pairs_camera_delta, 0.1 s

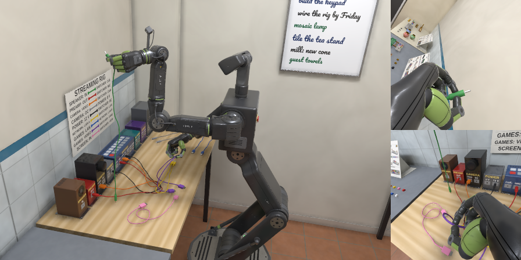R -103 144 1676, -4 94 -35, -100 -3 2, 0, tips 18 36 106, 20 50 108, 6 45 64, -10 43 57, -22 42 51. L -352 -281 1355, -100 6 7, 4 -42 91, 0, tips 18 -34 106, 19 -54 108, 7 -45 63, -10 -43 56, -22 -41 51. Base. Camera 1826, 4 -91 -42

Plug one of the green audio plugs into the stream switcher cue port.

R: thumb thumb_x=+0 thumb_y=+4 thumb_z=-2 index index_x=+0 index_y=-5 index_z=-4 middle middle_x=+0 middle_y=+0 middle_z=+0 ring ring_x=+0 ring_y=+0 ring_z=+0 little little_x=+0 little_y=+0 little_z=+0 | L: position x=+0 y=+0 z=+0 grip=-1 thumb thumb_x=+2 thumb_y=-18 thumb_z=-10 index index_x=+4 index_y=+19 index_z=-13 middle middle_x=+0 middle_y=+1 middle_z=+1 ring ring_x=+0 ring_y=+1 ring_z=+0 little little_x=+0 little_y=+0 little_z=+0 | base forward=+0 left=+0 turn_left=+0.0
